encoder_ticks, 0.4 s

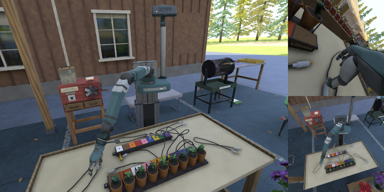R joints 34 81 58 -6 -11, 689 -411 43, 10 -20 -98, 89 -42 17, 45, tips 14 5 121, 15 88 123, 6 43 74. Torso joints 792. Base. Camera 1317 -181 712, -93 10 -37, 13 99 -5
2433,2972,2703,1975,1925,45,14,5,121,15,88,123,6,43,74,792,0,0,2048

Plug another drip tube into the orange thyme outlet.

2394,2925,2853,1841,1622,45,14,5,121,15,88,123,6,43,74,792,0,0,2048
